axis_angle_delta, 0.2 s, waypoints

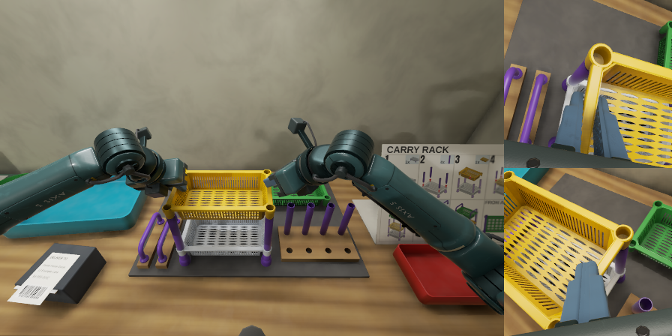R 502 -43 1030, 52 51 -69, 70 -71 0, 0. L 523 186 994, 54 -13 -83, -1 -99 15, 12. Base. Head 0 36. Camera 117 0 1351, 81 0 -59, 0 -100 0

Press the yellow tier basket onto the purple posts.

right position: 0.0 0.0 -1.1; rotation: 1.00 0.00 0.00 0.5; gripper: 0.0
left position: 0.0 0.0 -0.2; rotation: -0.99 -0.16 0.04 0.1; gripper: 0.0
base: 0.0 0.0 0.0
head: 0.1 0.0
